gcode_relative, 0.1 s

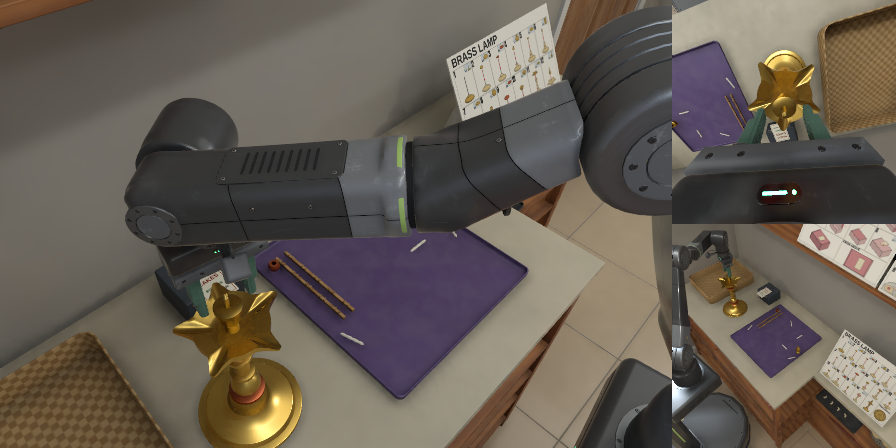R 607 271 309, 0 0 -100, 30 95 0, 53. Base. Camera 265 489 835, 43 -54 -72, -78 -63 1

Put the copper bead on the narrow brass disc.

G91 G1 X4.1 Y-5.9 Z2.3 A0.0 B0.0 C2.4 S47.1
